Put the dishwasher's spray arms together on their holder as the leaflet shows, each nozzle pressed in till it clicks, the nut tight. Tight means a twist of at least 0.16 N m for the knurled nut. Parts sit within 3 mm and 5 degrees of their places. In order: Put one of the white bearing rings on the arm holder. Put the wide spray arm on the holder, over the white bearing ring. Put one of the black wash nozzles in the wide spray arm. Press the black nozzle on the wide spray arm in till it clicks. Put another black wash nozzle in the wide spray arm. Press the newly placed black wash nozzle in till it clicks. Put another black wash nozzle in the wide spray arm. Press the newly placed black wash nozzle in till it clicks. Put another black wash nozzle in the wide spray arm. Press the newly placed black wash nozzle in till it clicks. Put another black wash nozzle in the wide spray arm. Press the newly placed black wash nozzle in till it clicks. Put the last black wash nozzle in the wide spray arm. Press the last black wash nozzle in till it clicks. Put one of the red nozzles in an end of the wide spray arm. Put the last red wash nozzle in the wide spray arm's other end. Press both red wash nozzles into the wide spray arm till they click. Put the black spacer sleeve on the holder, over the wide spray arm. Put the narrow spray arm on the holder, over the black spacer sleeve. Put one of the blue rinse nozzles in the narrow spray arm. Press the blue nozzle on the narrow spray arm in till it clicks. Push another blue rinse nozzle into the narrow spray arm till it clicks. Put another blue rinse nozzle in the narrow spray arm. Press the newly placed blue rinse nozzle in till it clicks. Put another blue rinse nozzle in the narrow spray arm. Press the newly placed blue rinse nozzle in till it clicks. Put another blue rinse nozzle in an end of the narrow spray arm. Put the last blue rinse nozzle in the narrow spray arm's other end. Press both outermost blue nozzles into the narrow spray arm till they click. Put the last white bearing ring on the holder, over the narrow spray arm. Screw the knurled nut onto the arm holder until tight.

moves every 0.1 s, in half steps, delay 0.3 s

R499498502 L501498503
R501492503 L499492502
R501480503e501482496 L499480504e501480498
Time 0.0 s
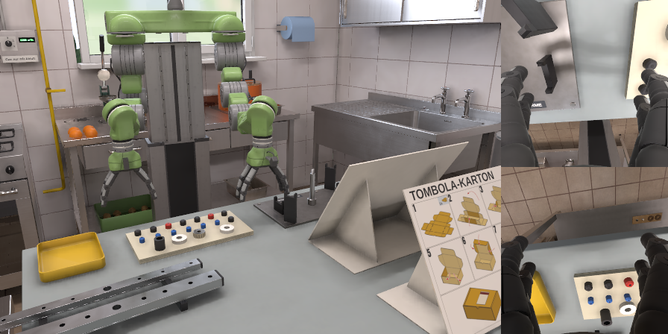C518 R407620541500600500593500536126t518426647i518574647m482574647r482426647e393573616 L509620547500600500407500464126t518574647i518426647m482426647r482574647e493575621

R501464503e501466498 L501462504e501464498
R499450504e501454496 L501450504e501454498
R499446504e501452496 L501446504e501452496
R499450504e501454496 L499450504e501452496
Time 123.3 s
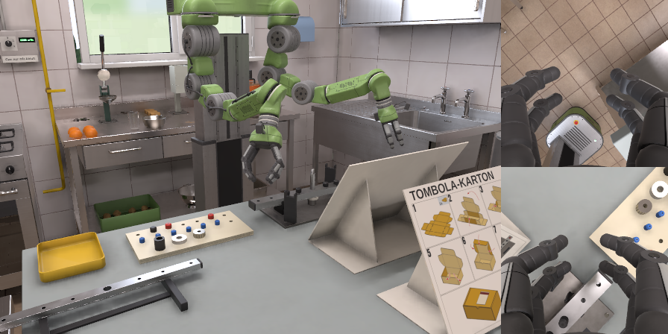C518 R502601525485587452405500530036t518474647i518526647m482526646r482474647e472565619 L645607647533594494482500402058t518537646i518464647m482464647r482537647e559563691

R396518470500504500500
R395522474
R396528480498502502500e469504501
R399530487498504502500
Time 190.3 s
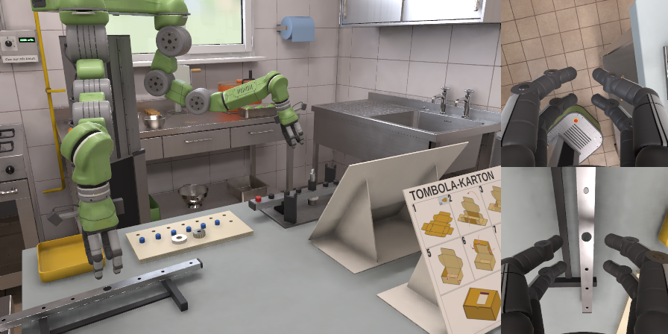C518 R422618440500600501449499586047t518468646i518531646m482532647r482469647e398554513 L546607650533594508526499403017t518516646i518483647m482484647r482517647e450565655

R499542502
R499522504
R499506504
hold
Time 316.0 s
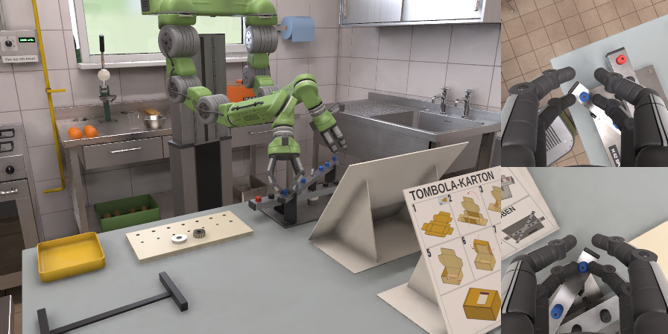C518 R524608524500586450400500500016t518484646i518516647m482510645r482485646e468565607 L580602610550586504508500400021t518518646i518481647m482482647r482518647e522566677

R498500501t500499500i500501500m500501500r500499500
R498498501t500498500i500502500m500502500r500499500
R498490501t500497500i500503500m500502500r500499500
R497480503t500496500i500504500m500503500r500498500
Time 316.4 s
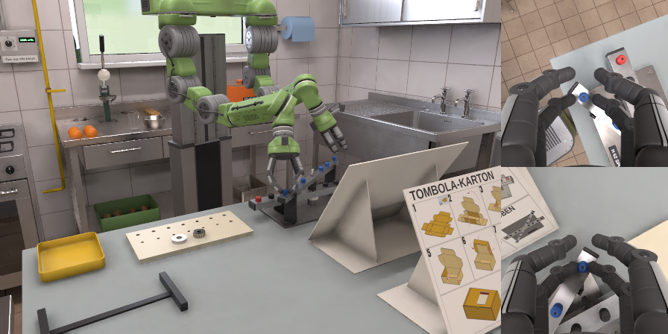C518 R524608524500587450400500500016t518484646i518516647m482511645r482484646e468565607 L580602609550586504508500400021t518518646i518481647m482482647r482518647e522566677

R497474503t500498500
R499476502t500499500m500504500
R500484500m500505501r500499500
R499494502m500505501r500499500
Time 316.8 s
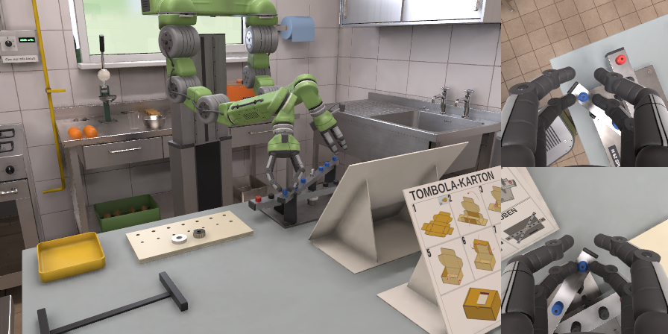C518 R524606524500587450400500500024t518480646i518520647m482514645r482482646e468564607 L580602609550586504508500400021t518518646i518481647m482482647r482518647e521566677

Rr500499500
hold
Rr500499500 Lt500498500i500502500m500508500r500492500
Lm500510499r500489498
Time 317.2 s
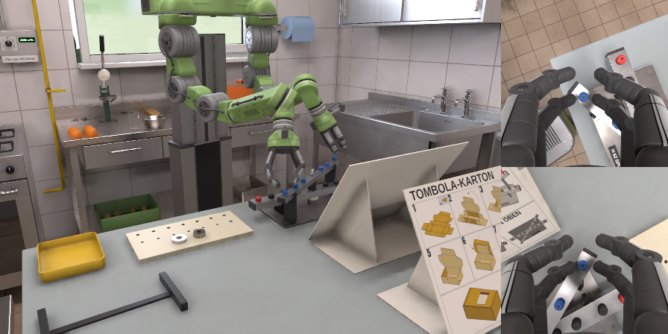C518 R524604524500587450400500500025t518480647i518521647m482519646r482481646e469563607 L580602609550586504508500400021t518518646i518481647m482482647r482518647e521566677

Rm500501500 Lm500511498r500489497
Lm500509498r500492498
Lr500496499
Lm500503499
hold
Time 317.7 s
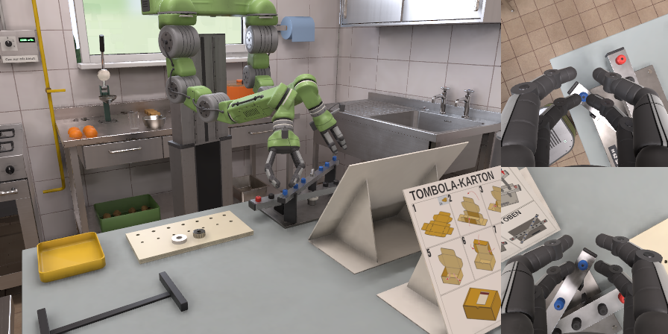C518 R524603524500587450400500500025t518480647i518521647m482520646r482480646e469563607 L580602609550586504508500400017t518516646i518483647m482492646r482507645e521566677

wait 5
L499500502
hold
hold
hold
Rt500504500i500495500m500488499r500511499
hold
Rm500488499r500512499
Rm500492498r500509498
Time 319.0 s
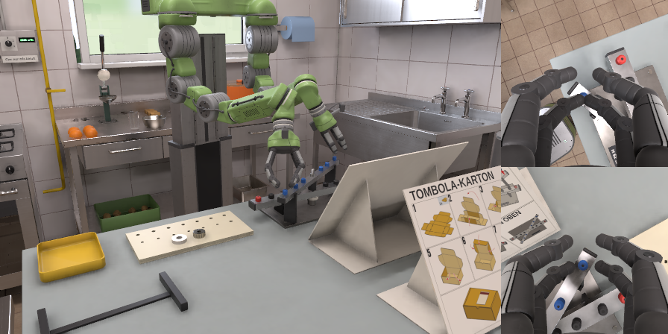C518 R524604524500587450400500500025t518480646i518521647m482520646r482480646e469563607 L580602609550586504508500400017t518516646i518483647m482493645r482507645e521566677

Rr500506499
Rm500497499
hold
hold
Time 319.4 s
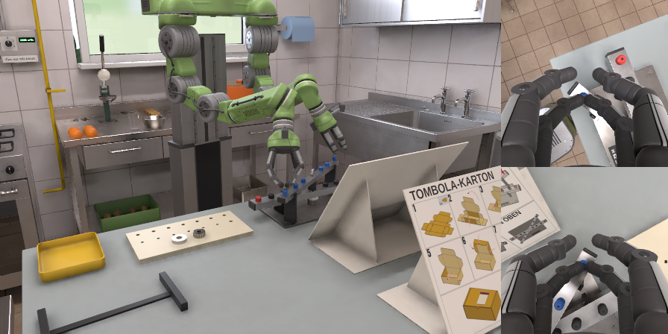C518 R524604524500587450400500500017t518484646i518516647m482508645r482492645e469563607 L580602609550586504508500400017t518516646i518483647m482493645r482507645e521566677

hold
R502502501 L501508504
R506506502 L502516507
R504508501 L501514504
R499506502 L501508502
R498508501m500495499 L499508502r500497499
R498512501m500493498r500503499 L499512502r500496498
